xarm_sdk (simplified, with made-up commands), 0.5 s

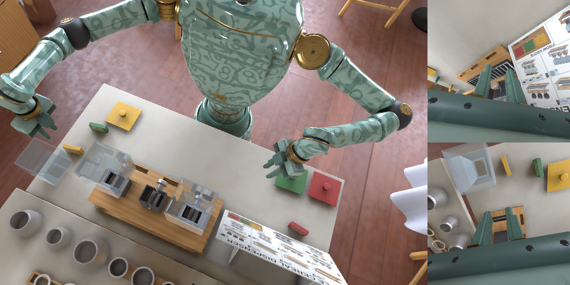R 575 -409 309, 0 0 -100, -100 0 0, 24. L 395 265 259, 24 -34 -91, 82 57 0, 24. Base. Camera 790 166 1153, -42 -10 -90, -38 92 7
right.set_servo_cartesian([574.8, -408.7, 308.7, 179.8, -0.1, -90.2])
right.set_gripper_position(183)
left.set_servo_cartesian([394.6, 264.5, 258.7, 179.8, 24.5, 124.8])
left.set_gripper_position(183)
base.move(0.0, 0.0, 0.0)

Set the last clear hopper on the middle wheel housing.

right.set_servo_cartesian([581.9, -481.3, 219.3, 180.1, -0.5, -90.2])
left.set_servo_cartesian([394.7, 264.6, 258.5, 179.8, 24.5, 124.9])
base.move(0.1, 0.0, 0.0)
